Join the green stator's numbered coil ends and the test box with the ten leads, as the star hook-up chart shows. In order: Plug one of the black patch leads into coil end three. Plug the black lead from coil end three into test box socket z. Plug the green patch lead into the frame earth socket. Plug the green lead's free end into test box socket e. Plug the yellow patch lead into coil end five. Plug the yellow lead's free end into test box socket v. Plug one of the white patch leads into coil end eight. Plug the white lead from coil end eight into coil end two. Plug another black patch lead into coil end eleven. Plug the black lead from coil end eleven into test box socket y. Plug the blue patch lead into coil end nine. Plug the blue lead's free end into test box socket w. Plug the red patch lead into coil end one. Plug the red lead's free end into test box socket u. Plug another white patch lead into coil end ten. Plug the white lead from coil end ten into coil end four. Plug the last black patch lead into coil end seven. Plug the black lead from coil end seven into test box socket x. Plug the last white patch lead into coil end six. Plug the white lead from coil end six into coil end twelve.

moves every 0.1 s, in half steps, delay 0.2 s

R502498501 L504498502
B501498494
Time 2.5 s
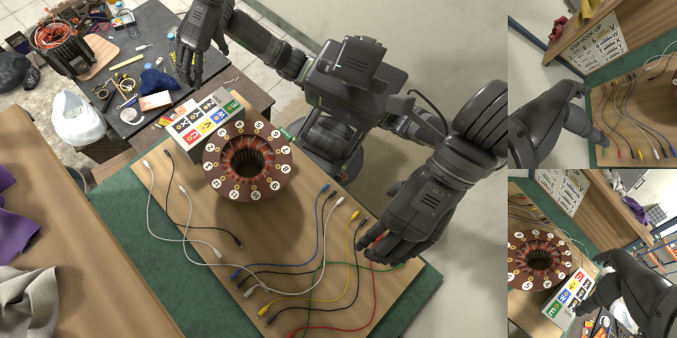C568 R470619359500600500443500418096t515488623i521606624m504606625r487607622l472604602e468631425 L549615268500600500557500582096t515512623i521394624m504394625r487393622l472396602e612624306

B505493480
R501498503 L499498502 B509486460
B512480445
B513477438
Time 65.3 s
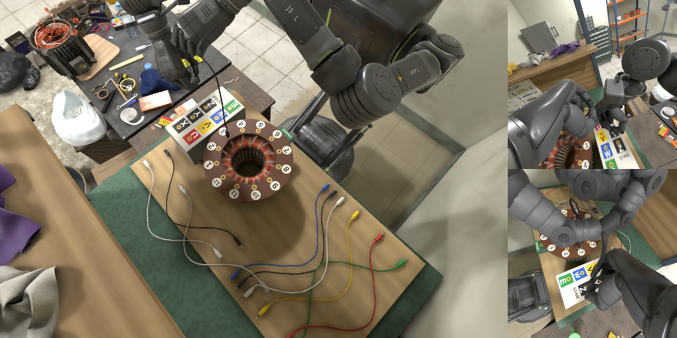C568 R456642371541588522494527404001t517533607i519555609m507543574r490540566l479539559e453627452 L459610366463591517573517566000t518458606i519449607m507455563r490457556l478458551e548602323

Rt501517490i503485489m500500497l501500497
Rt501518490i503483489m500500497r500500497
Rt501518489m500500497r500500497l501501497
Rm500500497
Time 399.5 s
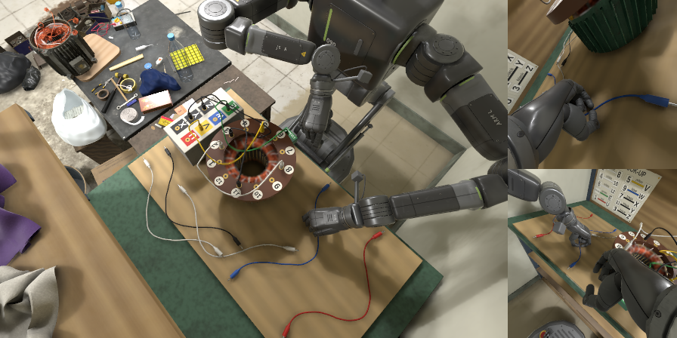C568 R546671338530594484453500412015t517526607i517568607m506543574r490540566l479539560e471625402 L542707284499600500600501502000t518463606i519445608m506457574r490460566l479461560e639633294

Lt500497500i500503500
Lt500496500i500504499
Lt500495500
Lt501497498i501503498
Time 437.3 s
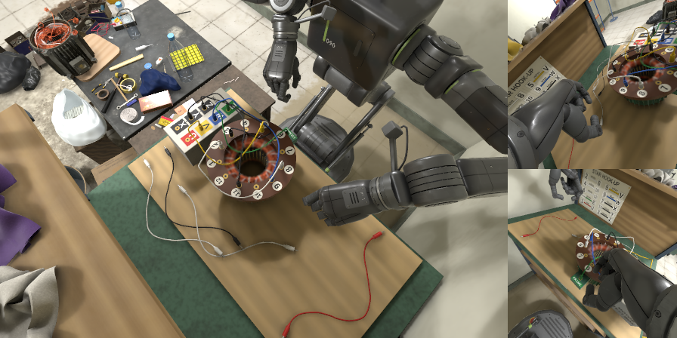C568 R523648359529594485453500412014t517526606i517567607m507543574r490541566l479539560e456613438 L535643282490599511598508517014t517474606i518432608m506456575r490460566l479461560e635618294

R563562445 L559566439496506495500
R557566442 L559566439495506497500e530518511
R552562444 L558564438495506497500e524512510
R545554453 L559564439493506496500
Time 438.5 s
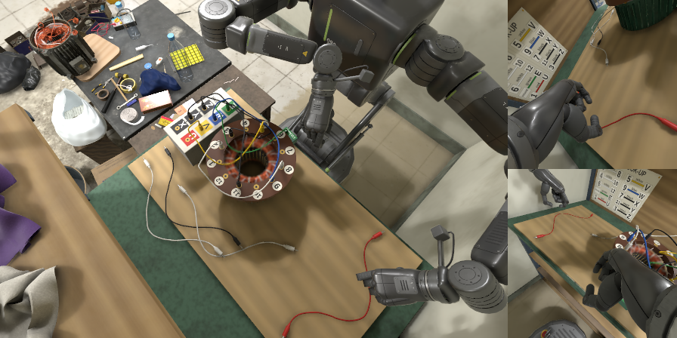C568 R546671338530594484452500412014t517526606i517567607m507543574r490541566l479539560e471624402 L573686241499600501600501503014t517474606i518432608m506456575r490460566l479461560e646630297

hold
hold
hold
hold
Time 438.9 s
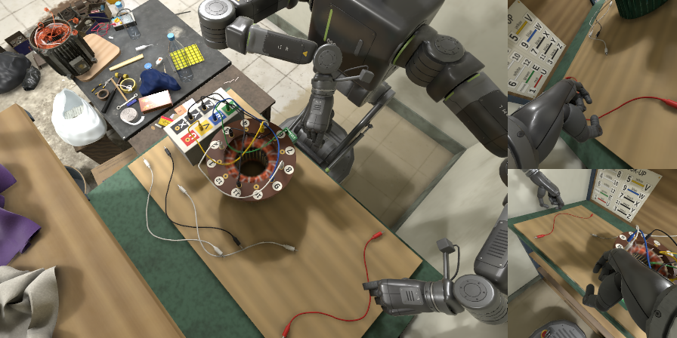C568 R546671338530594484452500412014t517526606i517567607m507543574r490541566l479539560e471624402 L575689238500600500600500502014t517474606i518432608m506456575r490460566l479461560e644630297

hold
R497498501 L498496504
R495500502 L495496504
hold
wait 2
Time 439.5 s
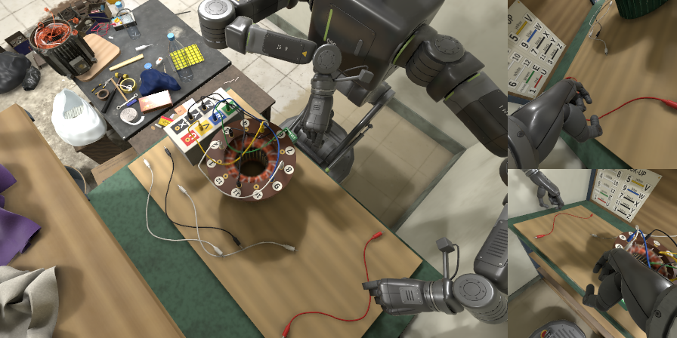C568 R546671338530594484452500412014t517526606i517567607m507543574r490541566l479539560e471624402 L575689238500600500600500503014t517474606i518432608m506456575r490460566l479461560e644630297

L501518516t500497500i500503500
L499538531i500504499m500500499l500500499
L498556542t500498500i500502500l499500500
L498558542498500499500t500497500i500504500l500500501
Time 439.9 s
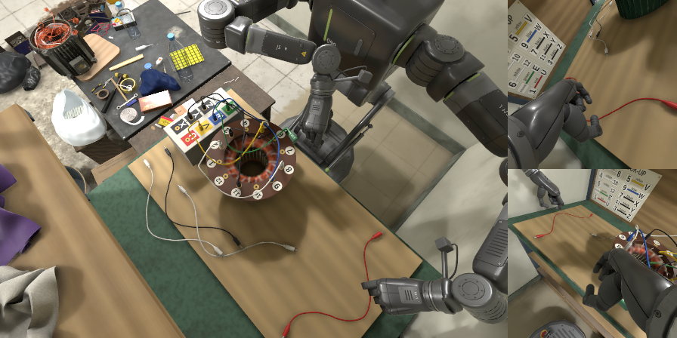C568 R546671338530594484452500412014t517526606i517567607m507543574r490541566l479539560e471625402 L575692239500600500600500502012t517473606i518434608m506456575r490460566l479461560e646631297

L499552531l500500501
L500538518t500497500m500500501
L500530509t500499499i500502499l500500499
L500522504t501493497i502508496m500500498r500500498l500500498e490498493
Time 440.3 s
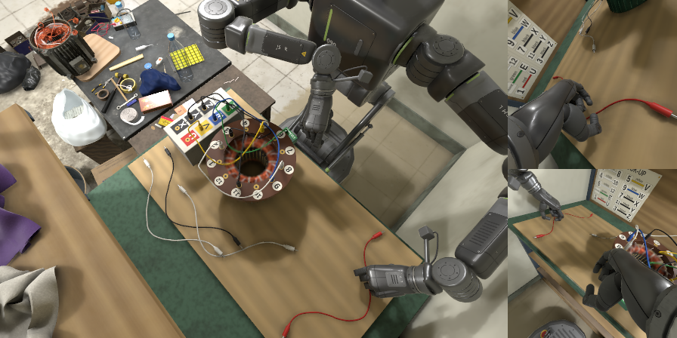C568 R546671338530594484452500412014t517526606i517567607m507543574r490541566l479539560e471625402 L574702246500600500600500503008t517470606i518437608m506457574r490460566l479461560e648632299

L499512502t500499500i500501500m499500500r500500501l501500500
L499500502t501496498i501505498m500500499r500500499l501500499
L501498503t500502502i499496502m500500501r500500501l500500501
Lt500500501i500500502m500500501
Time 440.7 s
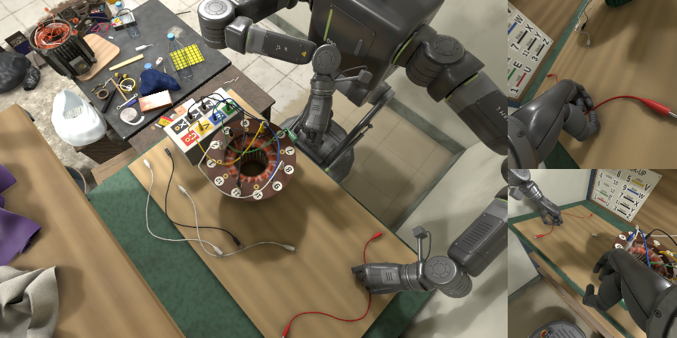C568 R546671338530594484452500412014t517526606i517567607m507543574r490541566l479539560e471625402 L574707246500600500600500503001t518465605i519442606m506457573r490460566l479461559e647632298

Lt499498502i500502502
Lt500496501
Lt500496500i500504501
Lt500497500i500504501
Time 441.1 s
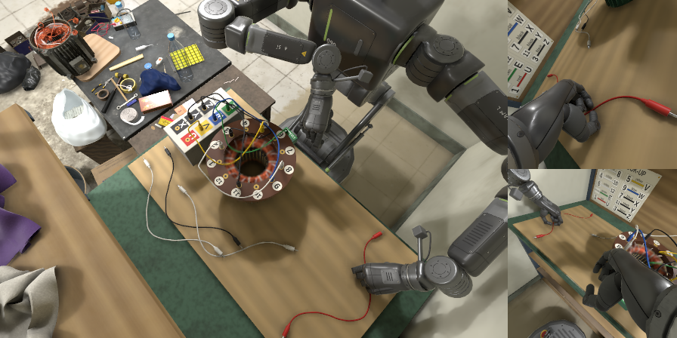C568 R546671338530594484452500412014t517526606i517567607m507543574r490541566l479539560e471625402 L574707247500600500600500503000t518465606i519443607m506457574r490460566l478461560e647632298

Lt499497500i500504500
Lt500497500i501504500
Lt500496500i501504499
Lt500496500i501505499
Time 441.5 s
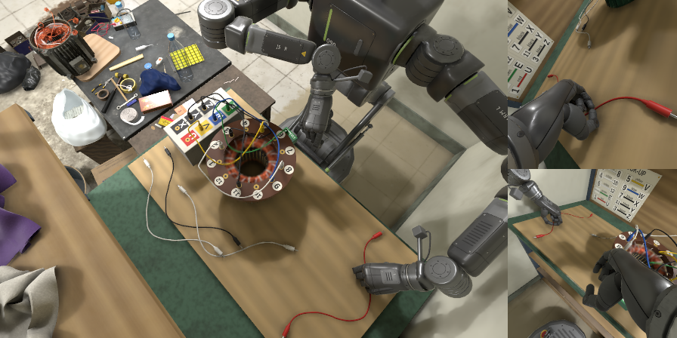C568 R546671338530594484452500412014t517526606i517567607m507543574r490541566l479539560e471625402 L574707247500600500600500503000t518461606i519447608m506457574r490460566l478461560e647632298

Lt500500499i500501499
Lt501493496i501507496m500500499r500500499l501500499
Lt501487491i502513491m500500497r500500497l501500497
Lt502482488i503517488
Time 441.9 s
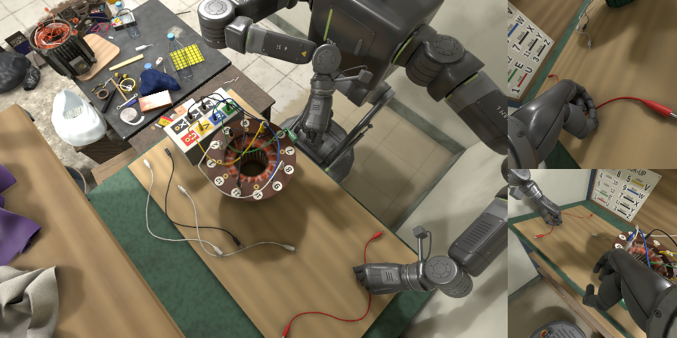C568 R546671338530594484452500412014t517526606i517567607m507543574r490541566l479539560e471625402 L574706246500600500600500503000t518460607i519447609m506457574r490460566l478461560e647632298

L503494504m500500497r500500497l501500497
L501480503m500500497r500500497l501500497
L497460505m500500497
L492440516501502503500m500500497r500500497l500500498
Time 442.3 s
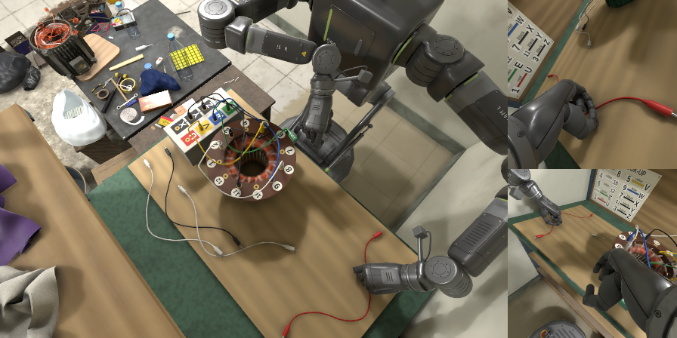C568 R546671338530594484452500412014t517526606i517567607m507543574r490541566l479539560e471625402 L574707247500600500600500502000t518460607i519448608m506457571r490460563l479461557e647632298

L483424532502504505500m500500497r500500497l500500498
L474414550502508510500m500500497l500500498
L468408560501510512500m500500497r500499498l500499498
L466406566501510512500m500500497
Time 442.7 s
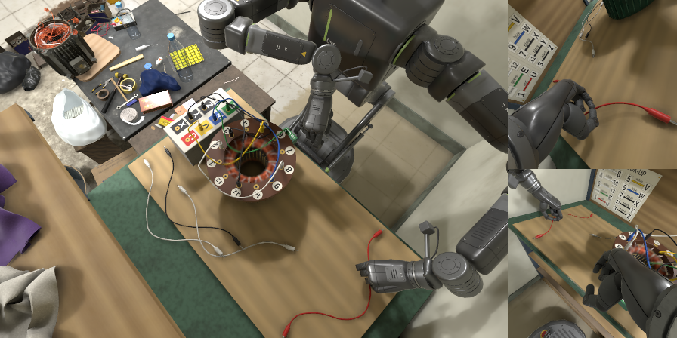C568 R546671338530594484452500412014t517526606i517567607m507543574r490541566l479539560e471625402 L572694250498600500600502501000t518460607i519448608m506457567r491460559l479461553e652630301

L465406567502508513500m500499498
L467408566502508513500r499499499l500499499
L468410569502510513500m500499499
L470412575502510513500r499499499l500499499
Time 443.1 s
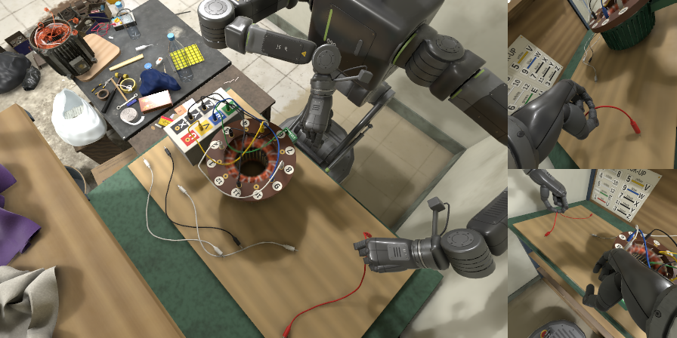C568 R546671338530594484452500412014t517526606i517567607m507543574r490541566l479539560e471625402 L566678262490600501599510495000t518460607i519448608m506456564r491460557l479460552e656630303

L473416578502510513500r500498499
L479420584502508510500
L482424590502508510500
L487430595502508510500
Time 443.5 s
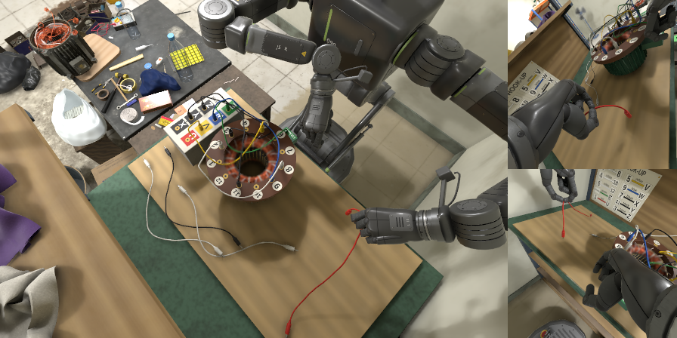C568 R546671338530594484452500412014t517526606i517567607m507543574r490541566l479539560e471625402 L559660276482598503598519489000t518460607i519448608m506455563r490458556l478459551e658629305

L489436598503506508500
L492438602503506508500
L494440601503506508500
L494440601502508510500
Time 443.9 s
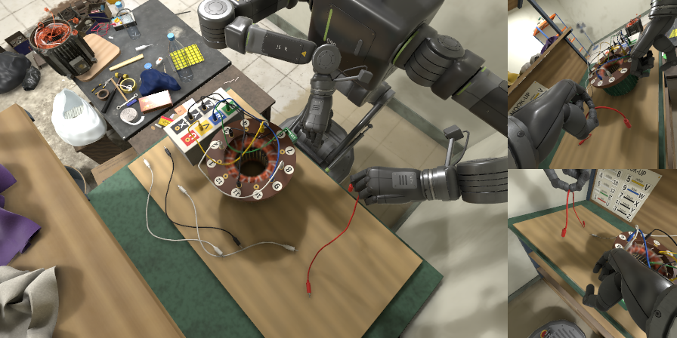C568 R546671338530594484452500412014t517526606i517567607m507543574r490541566l479539560e471625402 L556646295475597504595525484000t518460607i519448608m506455563r490457556l478459551e661629307

L495442599503508508500
L495442595503506508500
L495440579502504505500
L495440552
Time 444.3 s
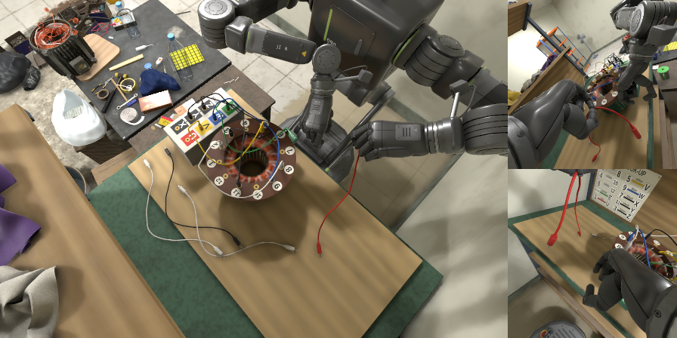C568 R546671338530594484452500412014t517526606i517567607m507543574r490541566l479539560e471625402 L555634315470595506593531480000t518460607i519448608m506455563r490457556l478459551e661628308

L497442528501502503500
L497448510
R499498502 L498456504e485484494
L499462502e489484494
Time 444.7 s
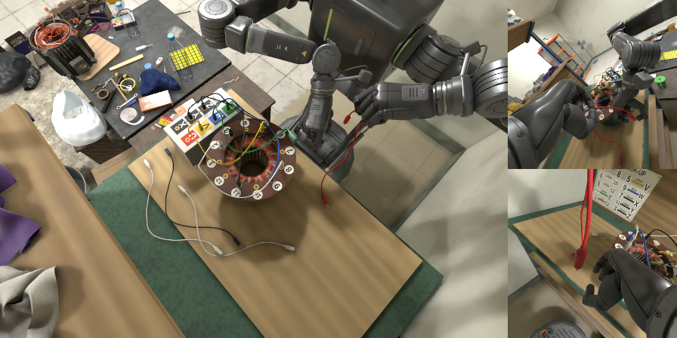C568 R546671338530594484452500412014t517526606i517567607m507543574r490541566l479539560e471625402 L554622327467594507592533478000t518460607i519448608m506455563r490457556l478459551e657625304

L499466502e489484494
L499470502
L496470503
L499470502
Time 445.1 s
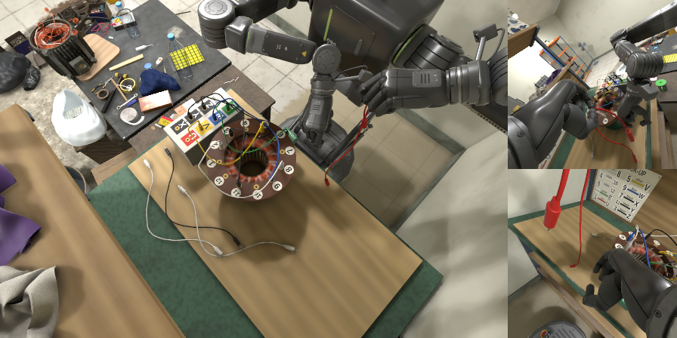C568 R546671338530594484452500412014t517526606i517567607m507543574r490541566l479539560e471625402 L555614327467594507591534478000t518460607i519448608m506455563r490457556l478459551e654621302

L499460502
L499444502
L498428504
L498412504e464454490
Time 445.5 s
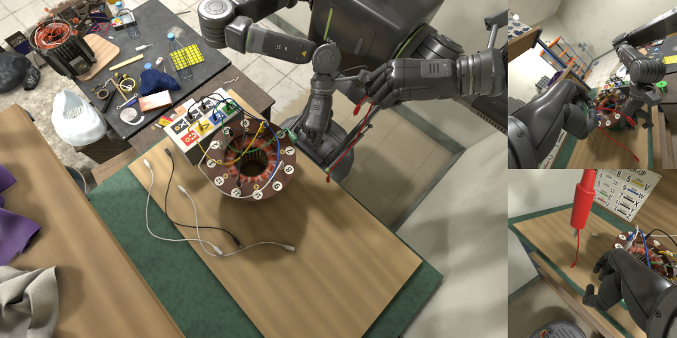C568 R546671338530594484452500412014t517526606i517567607m507543574r490541566l479539560e471624402 L554608327467594508591534478000t518460607i519448608m506455563r490457556l478459551e651619301

L498408504
L498416504
L498440504
L499466502
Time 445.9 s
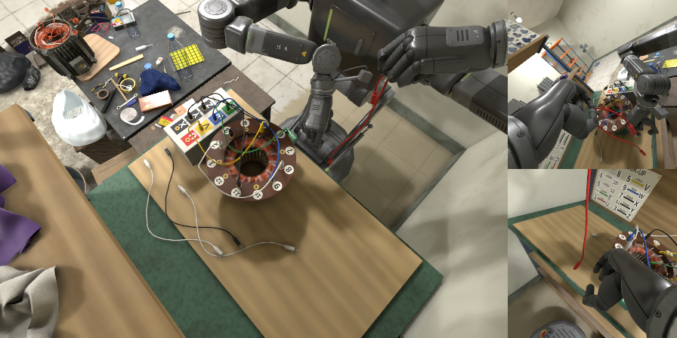C568 R546671338530594484452500412014t517526606i517567607m507543574r490541566l479539560e471625402 L554590327467594508591534478000t518460607i519448608m506455563r490457556l478459551e641607298

hold
hold
hold
hold
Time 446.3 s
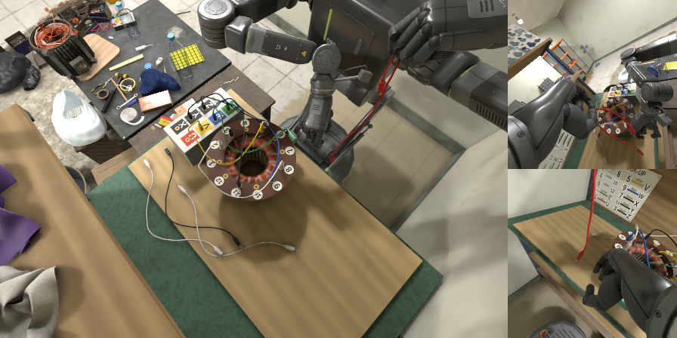C568 R546671338530594484452500412014t517526606i517567607m507543574r490541566l479539560e471625402 L554584327467594508591534478000t518460607i519448608m506455563r490457556l478459551e639605298

hold
L498500504
hold
hold
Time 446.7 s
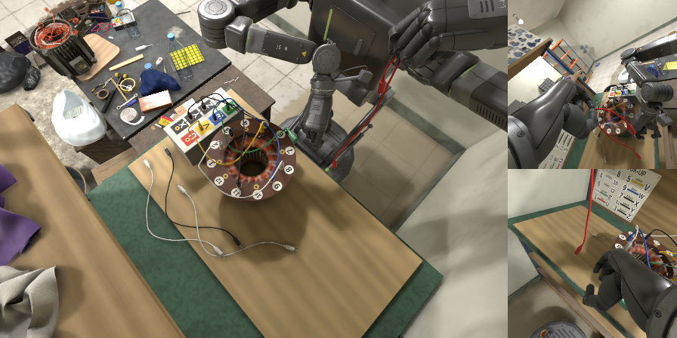C568 R546671338530594484452500412014t517526606i517567607m507543574r490541566l479539560e471625402 L554584327467594508591534478000t518460607i519448608m506455563r490457556l478459551e639605298

hold
L498498504
hold
hold
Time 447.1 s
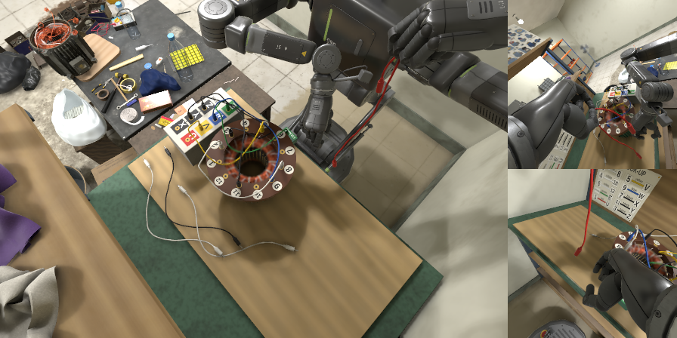C568 R546671338530594484452500412014t517526606i517567607m507543574r490541566l479539560e471625402 L554584327467594508591534478000t518460607i519448608m506455563r490457556l478459551e639605298

hold
hold
hold
hold
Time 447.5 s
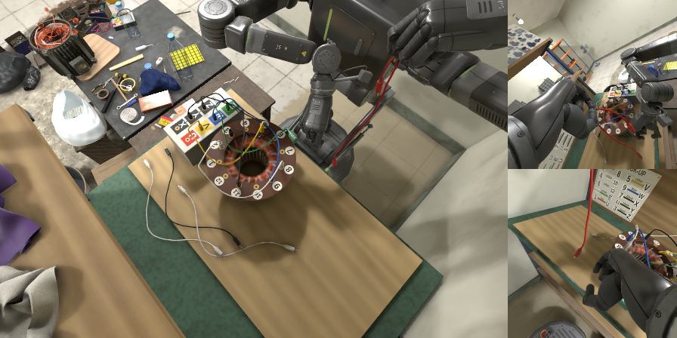C568 R546671338530594484452500412014t517526606i517567607m507543574r490541566l479539560e471625402 L554584327467594508591534478000t518460607i519448608m506455563r490457556l478459551e639605298

hold
hold
hold
hold
hold
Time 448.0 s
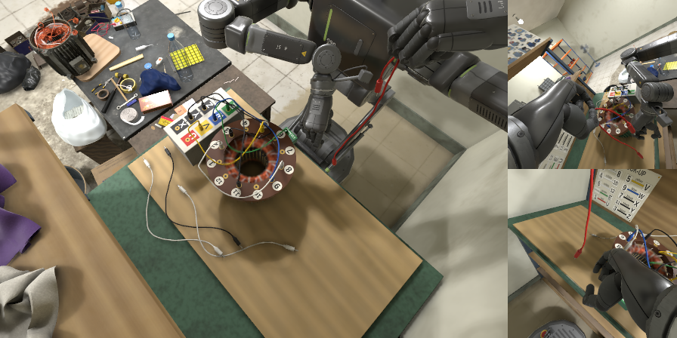C568 R546671338530594484452500412014t517526606i517567607m507543574r490541566l479539560e471625402 L554584327467594508591534478000t518460607i519448608m506455563r490457556l478459551e639605298

hold
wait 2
R493502474498496490500
R487508448498490478500e488530514
R482512434498488474500
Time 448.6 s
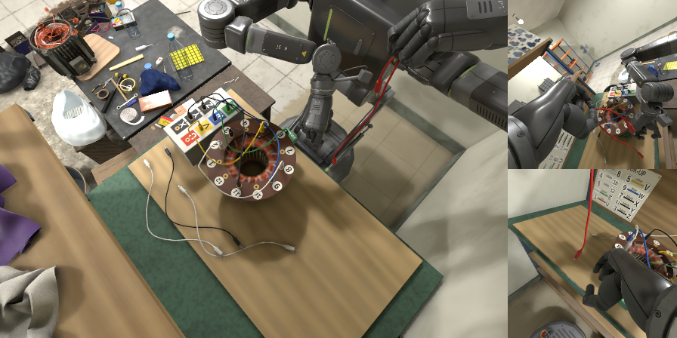C568 R546671338531594484453500412014t517526606i517567607m507543574r490541566l479539560e471625402 L554584327467594508591534478000t518460607i519448608m506455563r490457556l478459551e639605298

R484510440497490476500
R490504463499494484500
R496502486499498493500
R500498500
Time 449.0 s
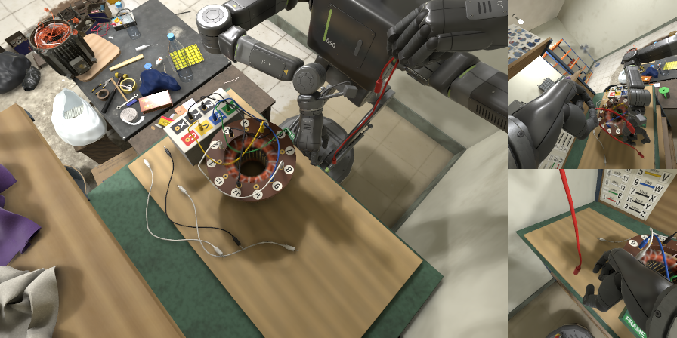C568 R544673325547587486460507409014t517526606i517567607m507543574r490541566l479539560e469631404 L554584327467594508591534478000t518460607i519448608m506455563r490457556l478459551e639605298

hold
hold
R515494492502500501500
R532490483
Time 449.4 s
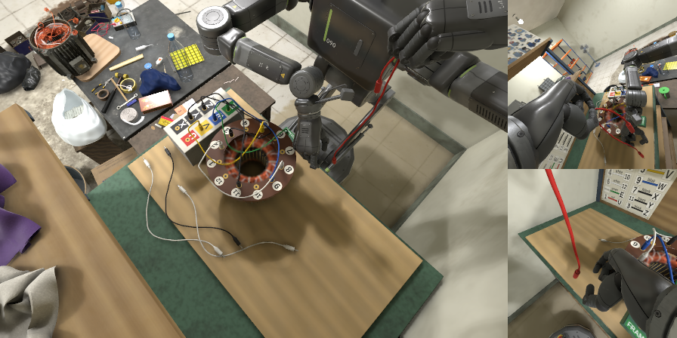C568 R544673324548587486460507409014t517526606i517567607m507543574r490541566l479539560e469633405 L554584327467594508591534478000t518460607i519448608m506455563r490457556l478459551e639605298

R540486480t500503499i500497499l500501499
R532490485t500501500i500500501l500501500
R519492494500500500500t500504499i500497499m500500499l500500499
Rt500499500i500501500m499500500l501500500
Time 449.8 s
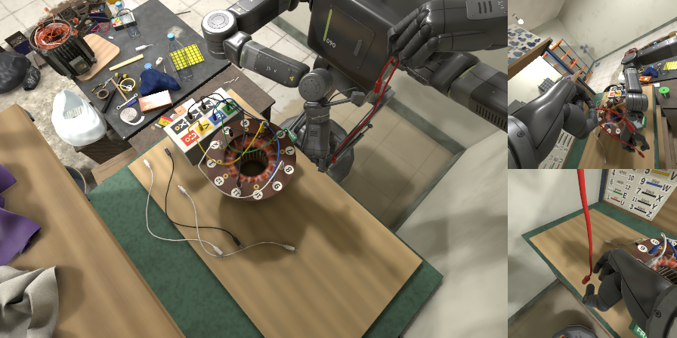C568 R549672321547587487460508409012t517527606i517566607m507543574r490541566l478539559e473632400 L554584327467594508591534478000t518460607i519448608m506455563r490457556l478459551e639605298

Rt500499500
hold
hold
hold
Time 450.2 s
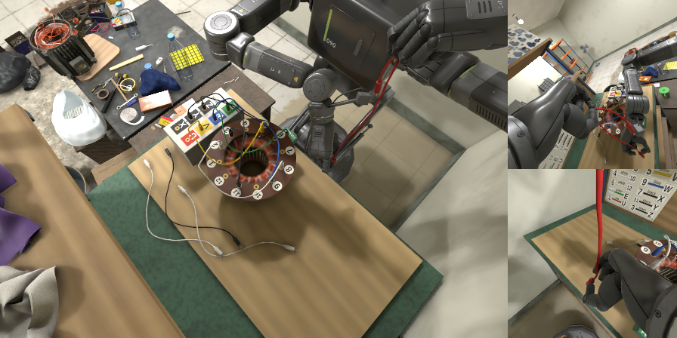C568 R551671320548587487460508409013t517527606i517567607m506543574r490541566l479539559e474631398 L554584327467594507591534478000t518460607i519448608m506455563r490457556l478459551e639605298

R501498503t500503499i500497499
R500498504t500502500i500498500
Rt500504501i500496501
Rt500503501i500496501
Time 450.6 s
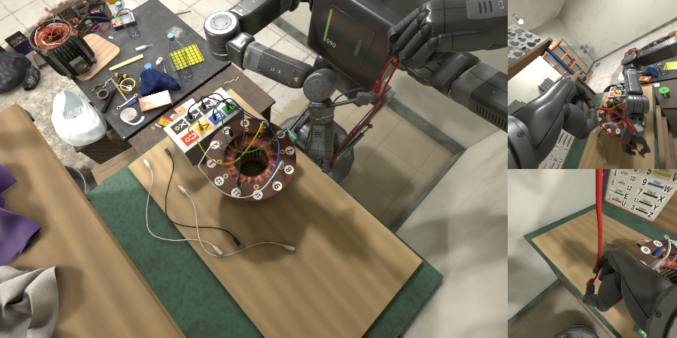C568 R551671320548587487460508409011t517528606i517566607m506543574r490541566l479539559e474631398 L554584327467594508591534478000t518460607i519448608m506455563r490457556l478459551e639605298

Ri500495500
Rt500502500i501495500
Rt500502500i500495500
Rt500502500i500495500
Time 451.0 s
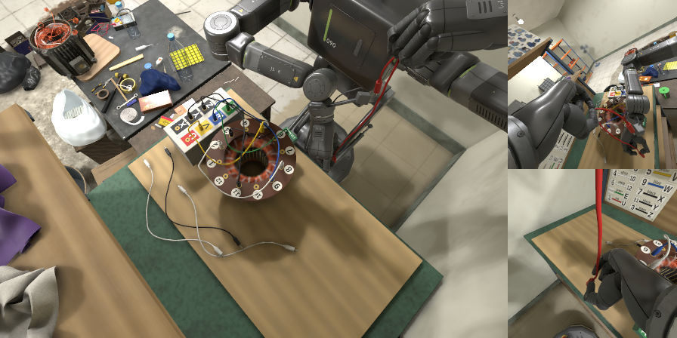C568 R551671321548587487460508409006t517532607i518562608m506543574r490541566l479539559e474631398 L554584327467594508591534478000t518460607i519448608m506455563r490457556l478459551e639605298

Rt500503500i500494500
Rt500503500i501494500
Rt500501500i500497500
Rt501505496i501493495m500501499r500500499l500500499
